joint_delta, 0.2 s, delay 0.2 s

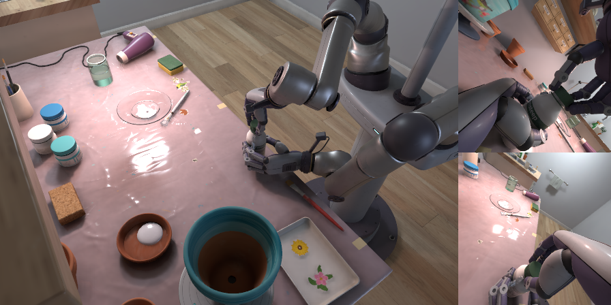R joints -39 66 59 -40 97 143, 554 2 139, 1 1 -100, -4 -100 -1, 28, tips 17 29 136, 24 72 138, 6 75 138, -13 68 134. L joints 9 67 114 139 77 -109, 553 -5 62, 32 -95 -5, -95 -32 1, 42, tips 17 -20 137, 25 -78 138, 6 -79 137, -14 -81 133. Camera 887 596 779, -26 -62 -74, -92 39 0

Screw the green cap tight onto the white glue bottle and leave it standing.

R502511475507520502485t502522494i499487496m500490497r500500500 L500501499500500502486t503464490i498521494m500511496r500504499
